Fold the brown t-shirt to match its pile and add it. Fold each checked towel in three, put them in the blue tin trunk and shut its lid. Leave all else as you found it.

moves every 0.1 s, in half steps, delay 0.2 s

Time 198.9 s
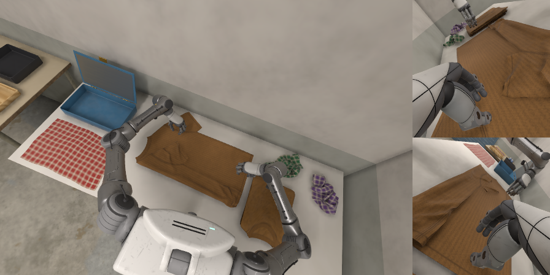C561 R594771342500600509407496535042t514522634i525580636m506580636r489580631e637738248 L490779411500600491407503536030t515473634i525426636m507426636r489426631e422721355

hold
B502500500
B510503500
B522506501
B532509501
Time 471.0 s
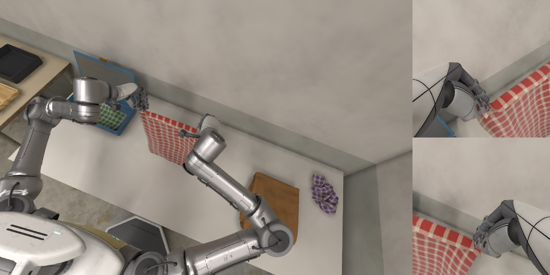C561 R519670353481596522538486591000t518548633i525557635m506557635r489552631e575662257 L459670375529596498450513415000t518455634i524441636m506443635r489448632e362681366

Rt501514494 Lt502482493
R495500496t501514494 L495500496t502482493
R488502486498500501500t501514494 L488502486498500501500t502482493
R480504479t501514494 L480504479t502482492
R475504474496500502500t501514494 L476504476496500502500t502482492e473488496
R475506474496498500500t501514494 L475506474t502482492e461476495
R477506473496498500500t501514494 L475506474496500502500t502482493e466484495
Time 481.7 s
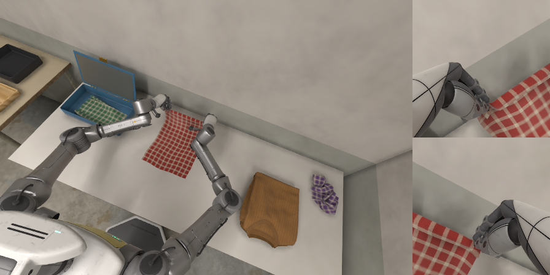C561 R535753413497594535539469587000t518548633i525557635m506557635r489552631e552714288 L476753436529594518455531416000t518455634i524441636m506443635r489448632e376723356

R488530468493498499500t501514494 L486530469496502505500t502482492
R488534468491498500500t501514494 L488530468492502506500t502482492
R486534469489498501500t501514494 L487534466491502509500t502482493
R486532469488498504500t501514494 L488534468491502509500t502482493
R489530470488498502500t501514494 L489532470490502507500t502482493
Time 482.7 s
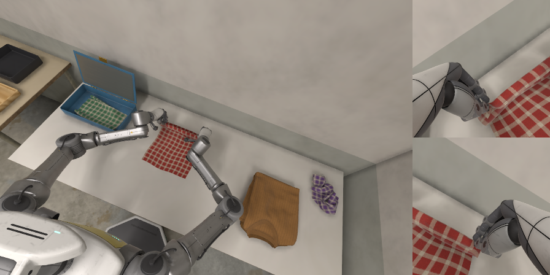C561 R529771397495598518538485591000t518548633i525557635m506557635r489552631e555718281 L470770420518598507450515415000t518455634i524441636m506443635r489448632e370730352

R491522478486498503500t501514494 L493522477488500508500t502482492
R491522478486498503500t501514494e498490510 L491524478488502511500t502483492
R492520480486498503500t501514494 L492520480488502511500t502482492e511488508
R493520481486498503500t501514494 L493520481489502510500t502482493e513490507
R493520481486498503500t501514494 L493520481489502510500t502482493e513492504
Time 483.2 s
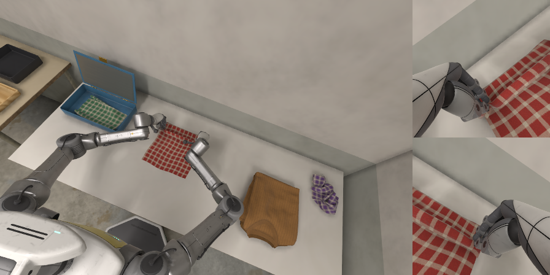C561 R527777391491599505536498593000t518548633i525557635m506557635r489552631e556718282 L468778414509600497448502414000t518455633i524441636m506444635r489448632e370730352

R493520481486500503500t501514494 L494520480489502510500t502482493
R492518484488500502500t501514494 L494518483491502509500t502482493
R494518488489500501500t501514494 L495516487494500505500t502482493
R496516493t501514494 L496516493496500505500t502482493
R498514496496500497500t501514494 L496516497t502482493
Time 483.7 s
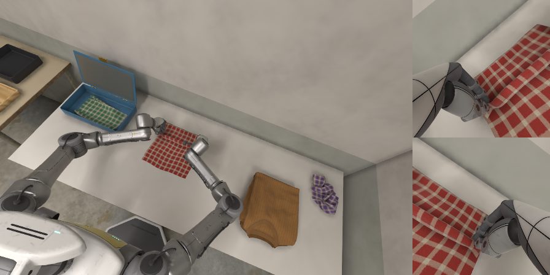C561 R525783387489599493535510593000t518549633i525557635m506557635r489552631e555717283 L466783410501599487448490415000t518455634i524441636m506443635r489448632e372729353

R499512498t501514494 L497512499501500502500t502482493
R499510498t501514494 L499512498t502482493
R498510496t501514494 L499510498t502482493
R499510498501500497500t501514494 L499510498501500502500t502482493
Rt501514494 Lt502482493
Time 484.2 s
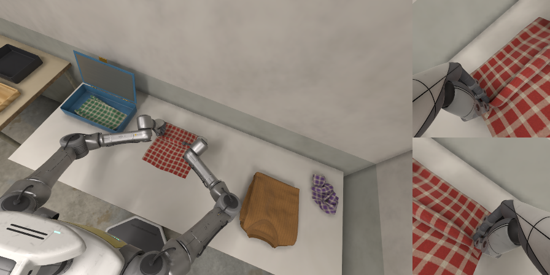C561 R525787386490599490535513593000t518549632i525557635m506557635r489552631e553718284 L466787409499599486448488415000t518455634i524441636m506443635r489448632e374730352

Rt501514494 L499502498t502482493
Rt501514494 Lt502482493
Rt501514494 Lt502482493
Rt501514494 Lt502482493
Rt501514494 Lt502482493
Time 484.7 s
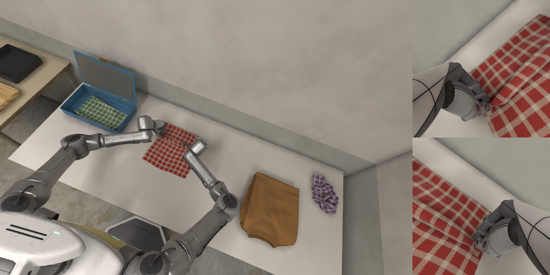C561 R525788386491599491535512593000t518549632i525557635m506558635r489552631e553719285 L466789409498599487448487415000t518455634i524441636m506443635r489448632e374730352

R500502496t501512495i498491497m500495497r500501500 L499498498502500499500t501484494i498513495m500505498
R500502496502500499500t500504498i499496498m500498498r500504500 L498498496504500498500t500492497i499507497m500502499r500496500
R500502496504500498500t499494501i500502500m500502499r500508500 L497496495504500498500t499501500i500500499m500497500r500492500
R499500494505500497500t498490502i500504500m500503500r500508500 L497496495505500497500t499505500i500497499m500495500r500492500
R499500494505500497500t498488503i500504501m500503500r500507500 Lt499505501i500498500m500497500r500494500
R497500495t498488502i500504500m500504500r500505500 L497498495504500498500t499508501i500496500m500495500r500494500
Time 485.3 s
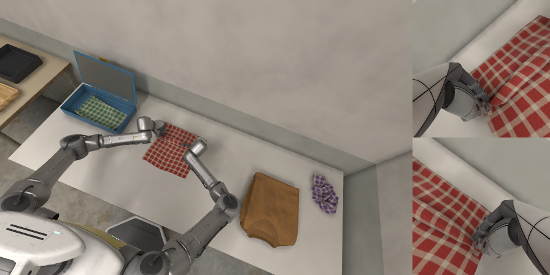C561 R525788386491599492535510593000t518547632i525559635m506560635r489558631e553719284 L465788409499599489448490415000t517456634i525440636m506441635r489443631e373731352

R497498495504500498500t499494501i500504500m500504500r500504500 L497498495504500498500t499504500m500497500
R497496495504500498500i500504500r500504500 L495498496503500496500t499504500i500496500m500496500r500495500
R497496495504500498500m500502500 L497496495t500501500i500498500m500499500r500498500
R497496495t500499499i500503500m500503500r500503500 L497498495502500499500t499503500i500496500m500496500r500496500
R497498495502500499500t500498499m500503500r500503500 L497500495504500498500i500498500m500497500
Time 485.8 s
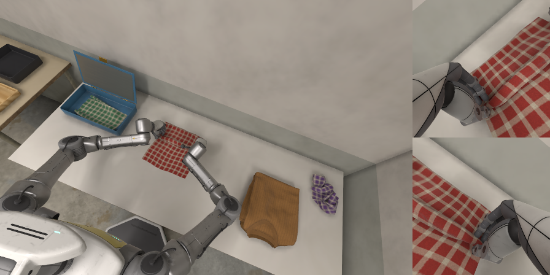C561 R525788385493600496536506593014t516535635i525565635m506565635r489566631e554721282 L465788408501600492448494415012t516464634i525435636m506435635r489435631e371733351

R497498495504500500500t499497500i500503500m500504500r500504500 L497500495t499504500i500496500m500496500r500496500
R497498495m500502500r500502500 L497498495502500499500t500502500i500498500m500499500r500498500
R496498493502500499500t499496500i500504500m500504500r500503500 L496496493504500498500t499504500i500496500m500496500r500496500
R496498493502500499500r500503500 L496498493t500502500i500498500m500498500r500498500
R496498493504500498500t499496500i500504500m500504500r500504500 L496498493504500498500t499504500i500496500m500495500r500496500
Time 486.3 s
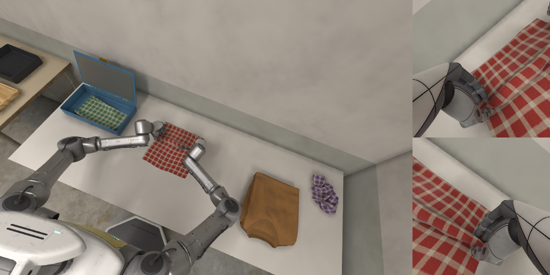C561 R524788384493600498535504593021t515532634i525569635m506569635r489570631e555722280 L465788407502600494448496415020t516467634i525431635m506431635r489430631e370734350

R498494492504502498500t500498500i500502500m500502500r500502500 L496494493t500502500i500498500m500498500r500499500
R497490490504502498500t500498500i500502500m500502500r500502500 L495490491504500498500t499503500i500497500m500497500r500497500
R494484489505500497500t500498500i500502500m500502500r500502500 L496484488504500498500
R494478488 L495478487504500498500t500502500i500498500m500498500r500498500
R495474487503500496500t500498500i500502500m500502500r500502500 L494474485506500499500t500502500i500498500m500498500r500498500
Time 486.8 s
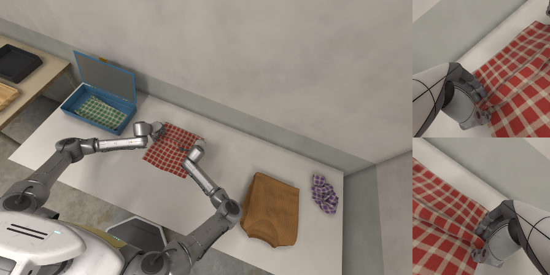C561 R524787383495600501536500593030t515528634i525573635m506574635r489574631e555722278 L464787406504600497448500415029t515472634i525427635m506426635r489426631e367735349

R493470486504500495500m500501500 L493470486506498499500
R494474488 L494474489
L497486495502500499500
hold
hold
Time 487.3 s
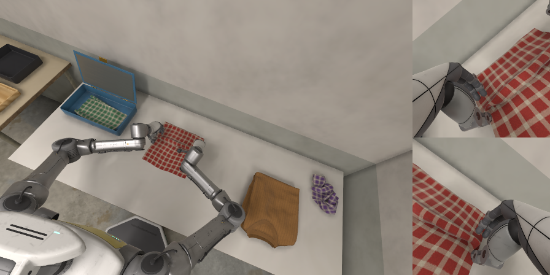C561 R523781380498600505536496593034t515526634i525576635m506576635r489576631e558721275 L463781403505600501449503414033t515474634i525424635m506424635r489424631e364735348

hold
hold
hold
L501498497
hold
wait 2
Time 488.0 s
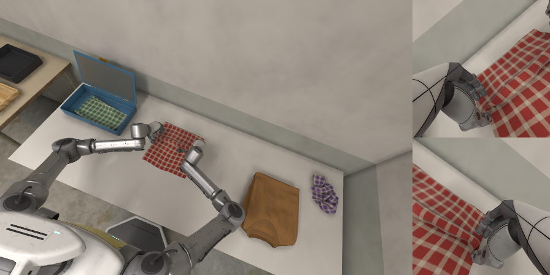C561 R523781380498600505536497593034t515526634i525576635m506576635r489576631e558721275 L463781403505600501449504414033t515474634i525424635m506424635r489424631e364735348

R487490475499500498500e508494494 L487490475501496502500e488500499
R476484449e515494481 L474484450501492502500t500501500e474506493
R473482440e515498477 L467484441501490502500e471512488
R474486441499500498500e511502478 L469486444501490502500
R475490448e507504483 L473490448499490503500
R477494451499500498500e507504483 L475496452499492503500
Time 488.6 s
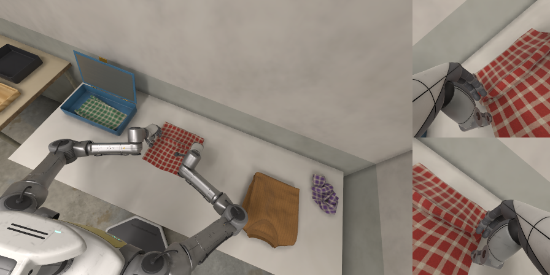C561 R519779372498600505536496593034t515526634i525576635m506576635r489576631e561720272 L459779395504600502453504412034t514474634i525424635m506424635r489424631e359736347

R479498455499500498500 L476500454499494503500
R480500456 L479500455498494501500
R480502456497500499500 L481502458498494501500
R482504460 L482504460499494503500
R483506464497500499500 L482506462499496503500
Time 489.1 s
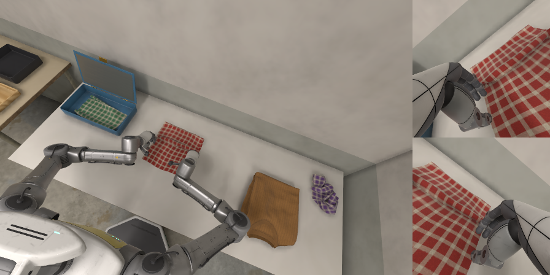C561 R513777359500600504536496593034t515526634i525576635m506576635r489576631e563722266 L453777383503600503459504409034t514475634i525424635m506424635r489424631e354740342

R483508464 L483508464499496503500
R485510467497500499500 L483512468499496503500
R485512472e499504494 L485514472e493508490
R491508482 L493508481498498501500e496502497
R496502493 L496502493
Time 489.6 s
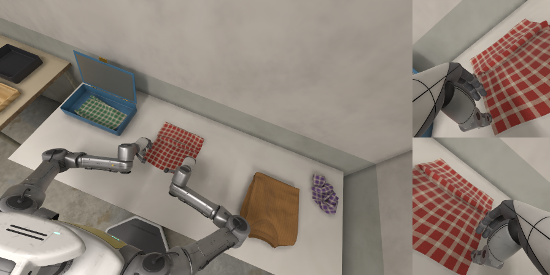C561 R509779350500600503536497593034t515526634i525576635m506576635r489576631e563725262 L449779374501600502463503407034t514475634i525424635m506424635r489424631e351745338

hold
hold
hold
hold
hold
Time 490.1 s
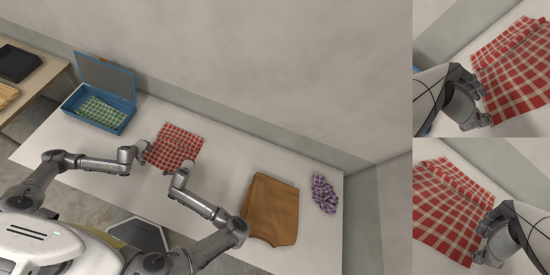C561 R508781347501600502536498593034t515526634i525576635m506576635r489576631e563725261 L447781371501600501464502407034t514475634i525424635m506424635r489424631e350745338

R500498500
hold
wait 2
R497512495 L500512500
R495526491 L499524503
R494528492 L499528503
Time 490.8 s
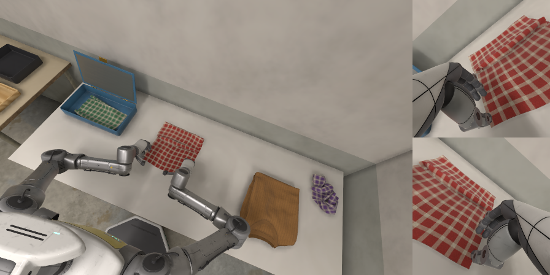C561 R508781348501600502536498593034t515526634i525576635m506576635r489576631e563725261 L448781371501600502464502407034t514475634i525424635m506424635r489424631e350745338

R495524494 L499524503
R498518496 L498518501
R499514498 L500514500
R499512498 L499512498
R499510498 L499510498
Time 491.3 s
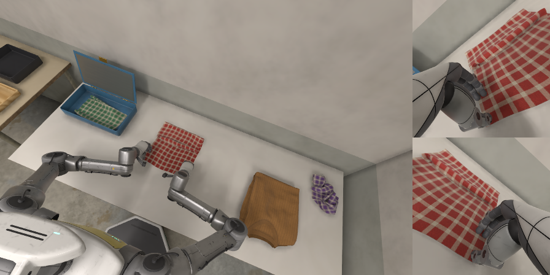C561 R507788346501600502536498593034t515526634i525576635m506576635r489576631e562729259 L448788372500600501464501407034t514475634i525424635m506424635r489424631e350747336

R499506498 L499506498
R499504498 L499504498
hold
hold
R500500500t500501500r500498500 L498502501t500497500i500501500m500501500r500503500
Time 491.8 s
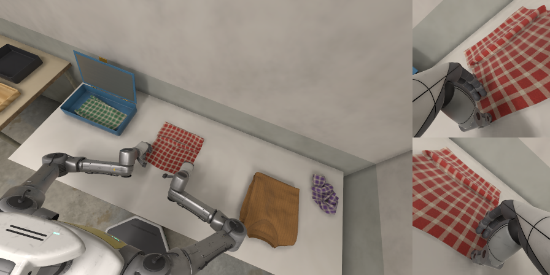C561 R507790346501600502536498593034t515526634i525576635m506576635r489576631e561730259 L448790372501600501464502407034t514474634i525424635m506424635r489424631e350748335

R501500502t500505500i499498500m500499500r500494500 L499500503t501492498i500504499m500502499r500506500
R502500504t500501500i500499500r500499500 L500500504t501485497i499508498m500504499
R500500504t501504500i500496500m500495500r500497500 L502500504t502480494i499511497m500506498r500504500
R500500504t500501500i500498500m500498500r500498500 L502500504t501485496
Rt500506499r500496500 Lt500491497i500506499m500504499r500502500
R501500502t501513497i499494499m500498499r500496500 L499498503t499496499m500503500r500503500
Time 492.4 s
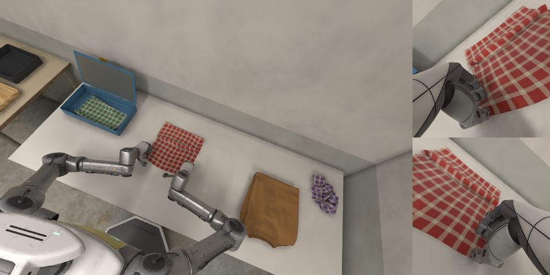C561 R508790347501600502536498593031t515528634i525574635m506575635r489573631e561730259 L448790373500600501464501407019t516464632i524430634m506427634r489429631e351748335

R501500502t501514497m500497499 L499496503t499497500i500503500m500503500r500503500
R499500503t501516496i499491498m500495499 L499498503t499496500i500503500m500503500r500503500
Rt500512496i500493498m500495499r500498500 L501498502t499496499i500504499m500503500r500503500
R500498500t500509497i500494498m500495499r500497500 Lt499495498i499506499m500504500r500504500
Rt499505498i500496499m500496499r500497500 L500498500t499494498
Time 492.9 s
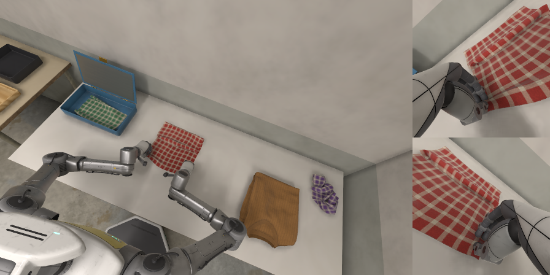C561 R508790348501600502536498593009t518543631i524566634m506570634r489568631e561730260 L448790374500600501464502407001t518453630i524437633m506434633r489433631e351748335

R500498500t499505499i499496499r500497500 Lt499494498
R500498500t499505499i499495499m500498500 L500498500t500492498i500507498m500502500r500502500
Rt499505499m500498500r500498500 Lt500492498m500502500r500502500
R500498500t499506498i500493498m500498500r500498500 Lt500492497i499508498m500503500r500502500
Rt499506498m500498500r500498500 L500500500t500491496i499509497m500503499r500502500
